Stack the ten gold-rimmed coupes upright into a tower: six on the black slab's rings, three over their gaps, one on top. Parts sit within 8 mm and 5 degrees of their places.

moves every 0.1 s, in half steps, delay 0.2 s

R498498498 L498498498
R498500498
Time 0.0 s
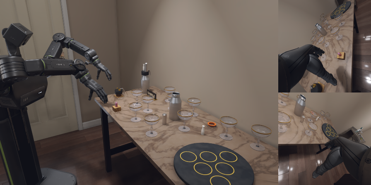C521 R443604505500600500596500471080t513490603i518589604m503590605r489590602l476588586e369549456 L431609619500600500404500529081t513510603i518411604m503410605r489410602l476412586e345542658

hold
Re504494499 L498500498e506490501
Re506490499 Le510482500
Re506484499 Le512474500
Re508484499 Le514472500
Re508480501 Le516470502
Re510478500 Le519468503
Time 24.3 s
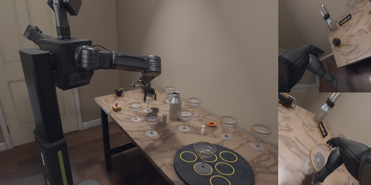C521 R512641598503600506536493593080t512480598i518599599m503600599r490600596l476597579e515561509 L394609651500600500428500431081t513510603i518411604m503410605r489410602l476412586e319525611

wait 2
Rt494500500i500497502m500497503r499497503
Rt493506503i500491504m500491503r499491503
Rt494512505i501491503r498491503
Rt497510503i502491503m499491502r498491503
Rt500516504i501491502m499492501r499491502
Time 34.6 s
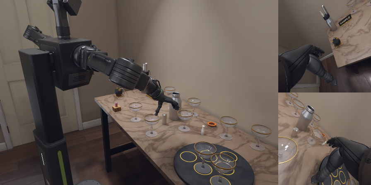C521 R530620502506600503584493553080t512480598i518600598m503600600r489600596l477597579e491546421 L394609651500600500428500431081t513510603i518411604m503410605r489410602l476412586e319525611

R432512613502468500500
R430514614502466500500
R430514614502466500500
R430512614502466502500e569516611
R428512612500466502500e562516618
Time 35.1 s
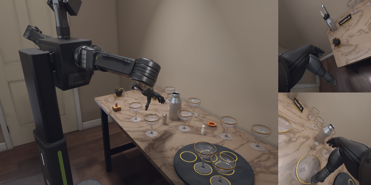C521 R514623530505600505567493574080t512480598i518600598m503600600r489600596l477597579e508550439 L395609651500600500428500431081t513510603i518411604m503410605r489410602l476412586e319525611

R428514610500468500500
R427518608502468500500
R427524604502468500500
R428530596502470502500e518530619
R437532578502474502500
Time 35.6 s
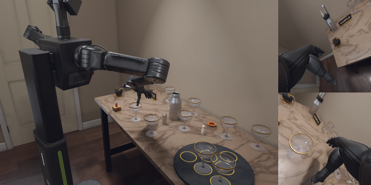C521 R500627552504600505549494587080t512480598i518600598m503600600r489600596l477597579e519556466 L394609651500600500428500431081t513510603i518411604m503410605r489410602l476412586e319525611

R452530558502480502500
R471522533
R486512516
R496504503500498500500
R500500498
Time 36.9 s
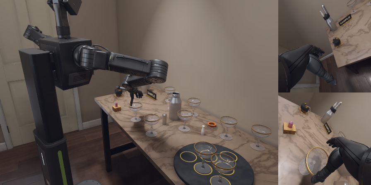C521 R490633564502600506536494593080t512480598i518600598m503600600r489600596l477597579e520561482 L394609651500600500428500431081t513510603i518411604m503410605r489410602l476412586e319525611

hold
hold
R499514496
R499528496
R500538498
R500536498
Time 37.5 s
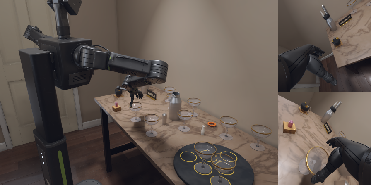C521 R490636564502600506536494593080t512480598i518600598m503600600r489600596l477597579e519562482 L394609651500600500428500431081t513510603i518411604m503410605r489410602l476412586e319525611

R502528498
R499518496
R500510498e501502504
Re501498506
R500500498
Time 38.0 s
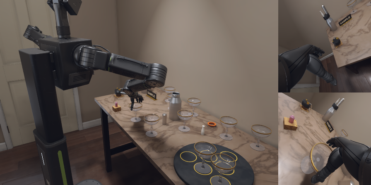C521 R490641564502600506536494593080t512480598i518600598m503600600r489600596l477597579e518565482 L394609651500600500428500431081t513510603i518411604m503410605r489410602l476412586e319525611

hold
hold
Rt496499500i500497502m500497503r500497503
Rt497505503i500491503m500491502r500491503
Rt497511505i501491503m500491502r498491503
Rt495509503i502491503m499491502r498491503
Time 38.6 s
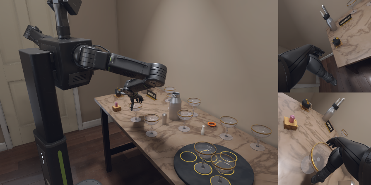C521 R490641564502600506536494593080t510480598i518598599m503599601r489599597l477597579e519565483 L394609651500600500428500431081t513510603i518411604m503410605r489410602l476412586e319525611

Rt497513504i501491503m499492502r498491502
Rt497519504i501491502m500492501r499491502
Rt496518504i501491502m500491501r500491502
Rt496518504i501491502r500491501
Rt498518504
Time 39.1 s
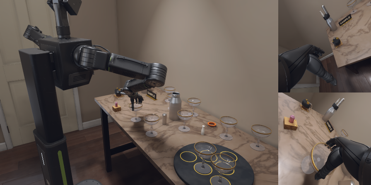C521 R490641564502600506536493593080t505490602i519588602m503589603r487585601l476597579e519565483 L394609651500600500428500431081t513510603i518411604m503410605r489410602l476412586e319525611

Rt501520505
Rt502521505i500493501r500493501
hold
R500502498502500500500
hold
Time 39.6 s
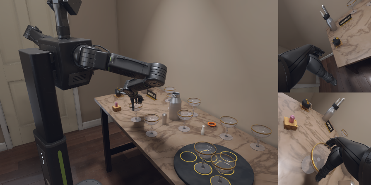C521 R490641564502600506536494593080t503488601i520588602m503589603r487584601l476597579e519565483 L394609651500600500428500431081t513510603i518411604m503410605r489410602l476412586e319525611

hold
R500486498
R502468498
R505436495502502500500
R509408493500506500500e511448482
R520388487500512500500e512432474
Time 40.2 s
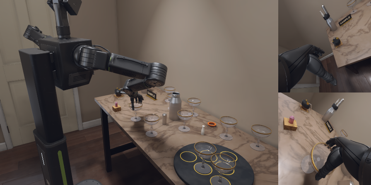C521 R491638564502600506536493593080t504489602i520588602m503589603r487584601l476597579e519563482 L394609651500600500428500431081t513510603i518411604m503410605r489410602l476412586e319525611

R532382481500516500500e509428464
R546386469500524500500
R558396459500530500500
R571418447500538500500
R576440438500540500500
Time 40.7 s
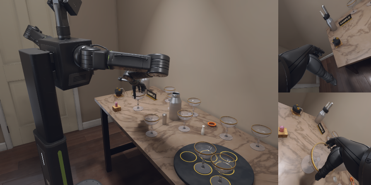C521 R497615561503600506547493588080t504489602i520588602m503589603r487584601l476597579e521549472 L394609651500600500428500431081t513510603i518411604m503410605r489410602l476412586e319525611

R579460433500542500500
R579474431500544500500e482486432
R579484431498544498500e481490440
R576492430498544498500e480494446
R576496430500544498500
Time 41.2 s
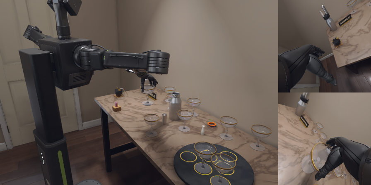C521 R514604547504600506571493570080t504489602i520588602m503589603r487584601l476597579e517545456 L394609651500600500428500431081t513510603i518411604m503410605r489410602l476412586e319525611

R574500428500544500500
R574504428500542500500
R574506426500542500500
R572506426500542498500
R570506427498544498500
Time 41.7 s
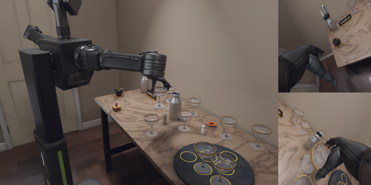C521 R531604532506600503590494543080t504489602i520588602m503589603r487584601l476597579e512545445 L394609651500600500428500431081t513510603i518411604m503410605r489410602l476412586e319525611

R568506427498544498500
R564506430500540500500
R553506439500534500500
R537504454500524498500
R520502473500514498500
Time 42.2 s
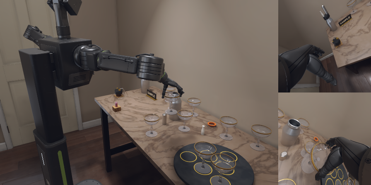C521 R547606515506600501599494510080t504489602i520588602m503589603r487584601l476597579e508546439 L395609651500600500428500431081t513510603i518411604m503410605r489410602l476412586e319525611

R508498487
hold
hold
R498498500
hold
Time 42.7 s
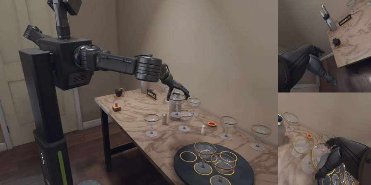C521 R550606512507600501600493504080t504489602i520588602m503589603r487584601l476597579e507546438 L394609651500600500428500431081t513510603i518411604m503410605r489410602l476412586e319525611

hold
R498498500
R496498501
hold
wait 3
B505496497
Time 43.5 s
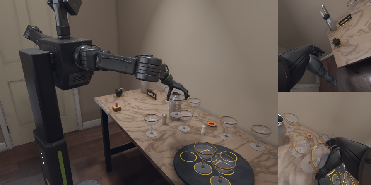C521 R550606512507600500600493504080t504489602i520588602m503589603r487584601l476597579e507546438 L395609651500600500428500431081t513510603i518411604m503410605r489410602l476412586e319525611

B513489491
B523481485
B531473480
B538467475
B543462471
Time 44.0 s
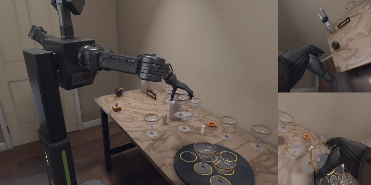C521 R560606507508600500600492500080t504489602i520588602m503589603r487584601l476597579e516546435 L411609651500600500425500434081t513510603i518411604m503410605r489410602l476412586e334525615

B547458468
B548457467
B548457467
B546459469
R497496496500502500500 B543462471
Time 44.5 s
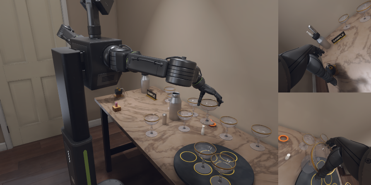C521 R593606487507600499599493488080t504489602i520588602m503589603r487584601l476597579e540546421 L462609649500600500418500443081t513510603i518411604m503410605r489410602l476412586e381525622

R496496499 B538467475
B531473480
B522481485
B513489491
hold
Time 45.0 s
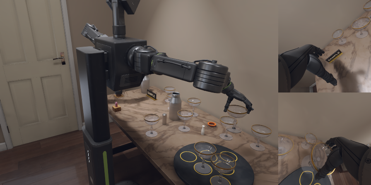C521 R617607470506600499598494479080t504489602i520588602m503589603r487584601l476597579e556546409 L500609642499600500413499451081t513510603i518411604m503410605r489410602l476412586e415524623

hold
hold
hold
hold
hold
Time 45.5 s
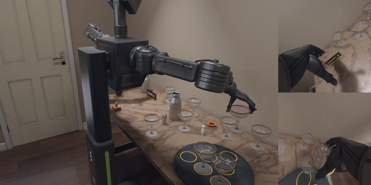C521 R616606470507600499597493478080t504489602i520588602m503589603r487584601l476597579e558546409 L500609643500600500413500451081t513510603i518411604m503410605r489410602l476412586e417525623

hold
hold
hold
hold
hold
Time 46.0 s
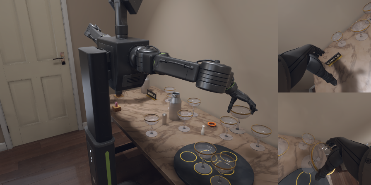C521 R617606470507600499597493478080t504489602i520588602m503589603r487584601l476597579e558546409 L501609642500600500413500451081t513510603i518411604m503410605r489410602l476412586e418525623

R490508485500506500500
R475518467500514500500
R455532442500526500500
R442544422500534500500
R432554409500540500500
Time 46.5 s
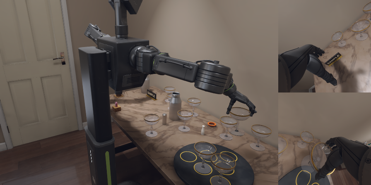C521 R612610463507600498595493469080t505489602i520588602m503589603r487584601l476597579e555546407 L501609643500600500413500451081t513510603i518411604m503410605r489410602l476412586e418525623

R429560404500542500500
R431564405500542500500
R436568411498540500500
R446562427498534502500
R459552445500526500500
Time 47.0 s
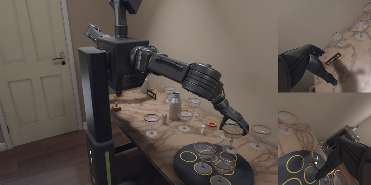C521 R599623445506600496582493443080t505489602i520588602m503589603r487584601l476597579e545547400 L501609642500600500413500451081t513510603i518411604m503410605r489410602l476412586e418525623

R475534467500516500500
R485518484
hold
hold
R498498498
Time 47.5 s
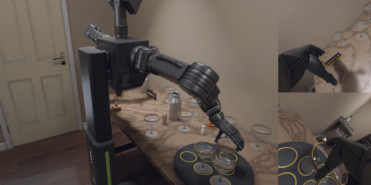C521 R594630438505600496575493434080t505489602i520588602m503589603r487584601l476597579e544547399 L501609642500600500413500451081t513510603i518411604m503410605r489410602l476412586e418525623

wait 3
R500512500498500502500
R500524502499500504500
R500530502
R500526500
R498520500
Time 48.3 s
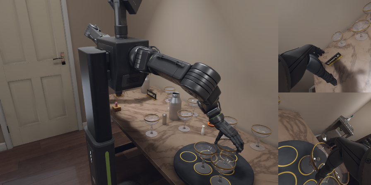C521 R594634438503600495575494434080t505489602i520588602m503589603r487584601l476597579e546548401 L501609642500600500413500451081t513510603i518411604m503410605r489410602l476412586e418525623

R498512498
hold
hold
hold
R498502500t500514503i500494501m500494500r500495501
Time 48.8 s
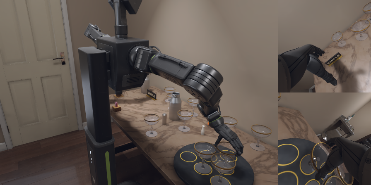C521 R594637438503600495575494434080t504489602i520588602m503589603r487584601l476597579e548548402 L501609642500600500413500451081t513510603i518411604m503410605r489410602l476412586e418525623

Rt500505501i500498500m500498500r500498500
Rt500499500i500501500m500501500r500501500
R498498498t500498499i500501500m500501500l500501499
R498484498t500498499i500502500m500502500r500502500l500502498
R502468500t500499499i500502500m500502500r500502500l500503497
R515442508500494500500t500495497i500505500m500506498r500507500l499506494
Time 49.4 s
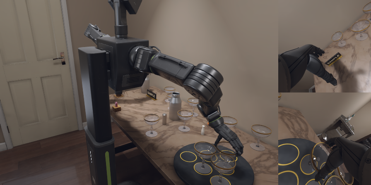C521 R594637438503600495575494434080t505486601i520590602m503590603r487585601l476597579e548548402 L501609642500600500413500451081t513510603i518411604m503410605r489410602l476412586e418525623

R531426520500486498500t505490495i499511495m500509496r501509497l498508492
R557428540500474498500t506491495i498509495r501512495l499505494
R579442555500466498500t505496498i498504497r502509495l499503496
R597462566500462500500t505500501l500501499
R602478571502458500500t505503502l500501499
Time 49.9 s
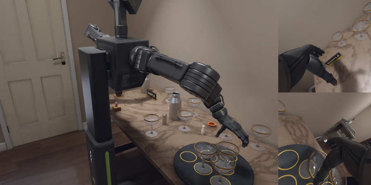C521 R601624442504600495581494442080t509477596i519600598m503600599r488597598l475603573e546547401 L501609642500600500413500451081t513510603i518411604m503410605r489410602l476412586e418525623

R604492575502458498500t502502500m500499500l501499501
R603500575502456498500t500502500i500499500l501498503e566506551
R603508575502458498500r500499501l501497503e568504559
R603512575502458498500l501497503e566506565
R603518575502458498500l501497503e565510571
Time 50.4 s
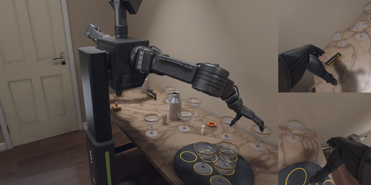C521 R626621460505600497596495473080t513479597i518599598m503599599r490601596l476600576e560548411 L501609642500600500413500451081t513510603i518411604m503410605r489410602l476412586e418525623

R601524576502458498500l500499501e562510576
R596534574502458498500
R589540569501462496500
R571542556501468496500
R551540543501476496500
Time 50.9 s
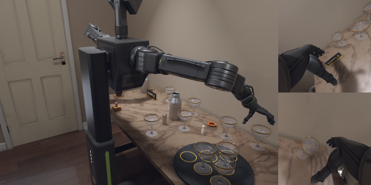C521 R646626475505600499600495501080t513480598i518599598m503599599r490600597l476597579e573551428 L501609642500600500413500451081t513510603i518411604m503410605r489410602l476412586e418525623

R528528524502486498500
R514516510
hold
hold
R498500500
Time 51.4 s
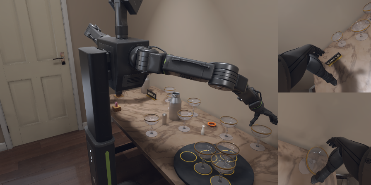C521 R655633483507600501599493515080t513480598i518599598m503599599r490600597l476597579e577555436 L501609643500600500413500451081t513510603i518411604m503410605r489410602l476412586e417525623

hold
hold
R498512500
R498526500
R500536500
R500538498
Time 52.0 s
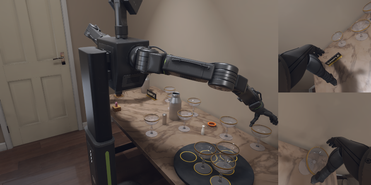C521 R655635483507600501599493515080t513480598i518599598m503599599r490600597l476597579e578556437 L501609642500600500413500451081t513510603i518411604m503410605r489410602l476412586e418525623

R498528498
R498518498
R498508498
hold
hold
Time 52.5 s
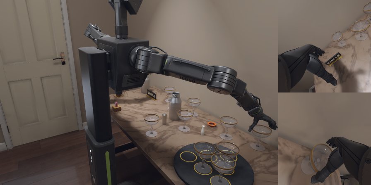C521 R655641483507600501599493514080t513480598i518599598m503599599r490600597l476597579e578559440 L501609643500600500413500451081t513510603i518411604m503410605r489410602l476412586e418525623

hold
Rt496500501i500497502m500497503r499497503
Rt496506503i500493503m500492502r499491503
Rt496512505i501491503m500491502r498491503
Rt495509503i502491503m500491502r498491503
Rt497512504i501491503m500493502r499491502
